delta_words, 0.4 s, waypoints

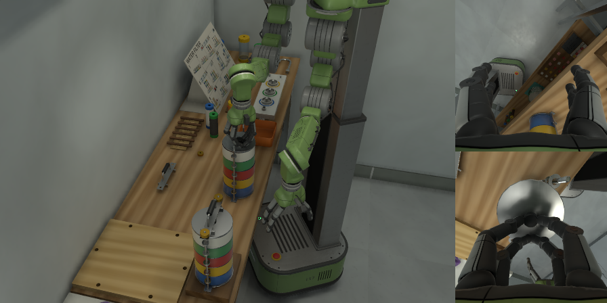R 40 983 1258, 0 100 0, 93 0 35, 18, tips 19 -17 146, 18 17 146, -18 5 146, -18 -6 146. L 186 1121 1023, 0 100 0, -94 0 -35, 126, tips 18 74 147, 18 -73 147, -18 -74 146, -18 74 147. Base. Camera 1224, 0 63 77, 100 1 0

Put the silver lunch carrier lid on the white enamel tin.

R up 9 open 5t500498500i500503500m500502501r500497501 L left 64 away 29 tipaway 0 close 27t500484500i500518500m500520500r500481500 B500500500
